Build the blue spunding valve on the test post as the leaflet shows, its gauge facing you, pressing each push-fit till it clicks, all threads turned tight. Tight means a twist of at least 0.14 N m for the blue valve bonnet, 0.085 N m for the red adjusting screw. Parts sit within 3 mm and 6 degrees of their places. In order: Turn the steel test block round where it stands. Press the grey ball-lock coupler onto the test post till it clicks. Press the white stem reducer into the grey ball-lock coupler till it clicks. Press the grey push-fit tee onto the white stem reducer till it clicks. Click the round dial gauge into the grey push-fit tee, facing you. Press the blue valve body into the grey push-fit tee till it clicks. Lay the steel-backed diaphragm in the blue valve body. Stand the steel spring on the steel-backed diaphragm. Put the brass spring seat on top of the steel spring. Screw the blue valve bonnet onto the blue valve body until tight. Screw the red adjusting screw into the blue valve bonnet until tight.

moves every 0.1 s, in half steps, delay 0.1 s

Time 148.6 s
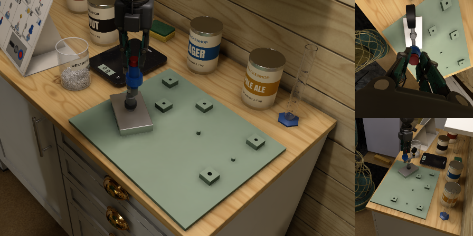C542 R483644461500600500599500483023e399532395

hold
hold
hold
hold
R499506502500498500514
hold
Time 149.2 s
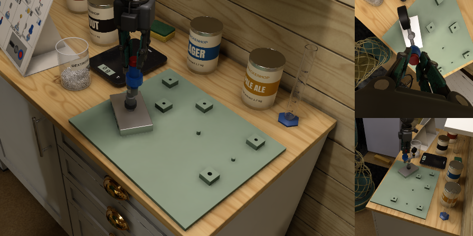C542 R483644461500600500597500478023e398532396

hold
hold
R498498499500474500500
R498498499500428500500e546496448
R498498499500394500500
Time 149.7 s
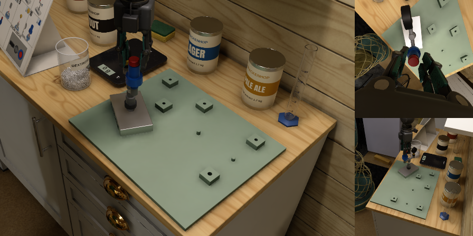C542 R482645462500600500600500502037e402532392

R501500498501384503500
R500498500501382503500e577512421
R499498502500382500500
R500498500500384500500e575524427
R498498499502384501500
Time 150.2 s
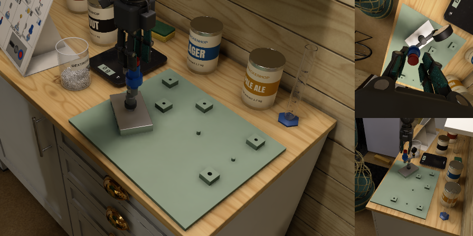C542 R483645461500600499544501590037e422535372

R500500500502382501500
R500500500502384501500e572540441
R497500501500384500500
R498500499500382500500e569548448
R498500499500384500500
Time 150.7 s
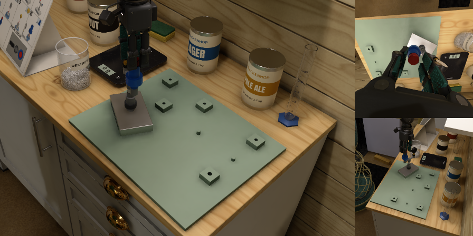C542 R483645461501600500440501580037e441546357

R500500500500384500500
R499500502500384500500e558554463
R499498502502384501500
R500500500501384503500
R498500499500386500500e543550479
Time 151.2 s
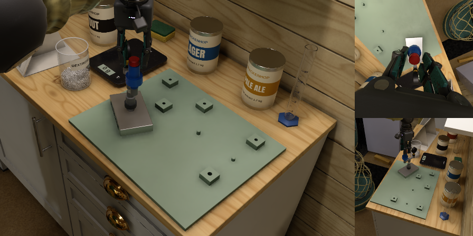C542 R483645461500600501401500484037e455559347

R497500501500388500500
R498500499500388500500
R500498500500388500500e533544486
R498500499500392500500
R500500500500394500500
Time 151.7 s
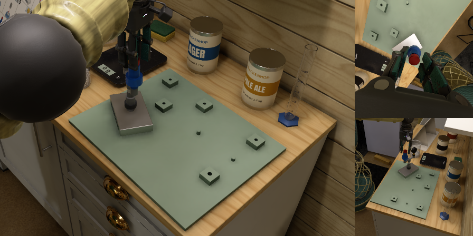C542 R483645461500600500464500407037e464571343

R497500501502394501500e524538492
R497500501502394501500
R500500500500394500500e521536495
R500500500500394500500
R497500501500394500500
